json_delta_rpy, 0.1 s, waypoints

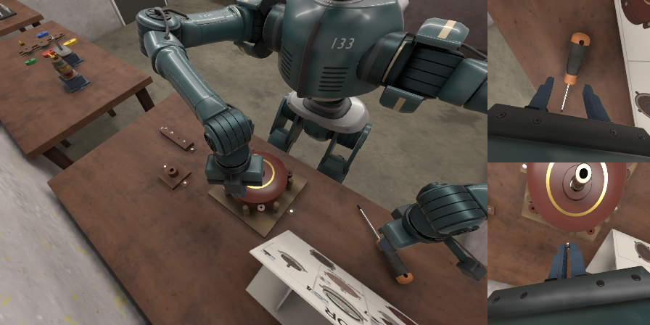R 448 26 149, 1 0 -100, -56 83 -1, 8. L 300 362 76, -10 6 -99, 81 -58 -12, 50. Base. Camera 604 220 623, -39 -41 -82, -64 77 -8

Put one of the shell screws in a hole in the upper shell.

{"right": {"position": {"x": -18.5, "y": 34.9, "z": -20.6}, "rotation": {"roll": 0.0, "pitch": 0.0, "yaw": 8.1}, "grip": 0.00}, "left": {"position": {"x": 0.1, "y": -0.5, "z": 0.1}, "rotation": {"roll": -0.3, "pitch": -0.2, "yaw": -0.5}, "grip": 0.47}, "base": {"forward": 0.0, "left": 0.4, "turn_left": 0.0}}
